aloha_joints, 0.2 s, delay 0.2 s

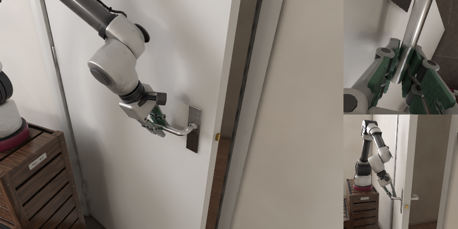R joints 84 21 104 37 41 -3, 367 -647 1001, 43 -27 -86, -85 20 -48, 15. Camera -184 -904 1417, 79 31 -52, 38 -92 3
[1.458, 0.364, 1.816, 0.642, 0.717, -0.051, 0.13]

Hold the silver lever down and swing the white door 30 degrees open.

[1.579, 0.298, 1.881, 0.563, 0.795, 0.059, 0.00]
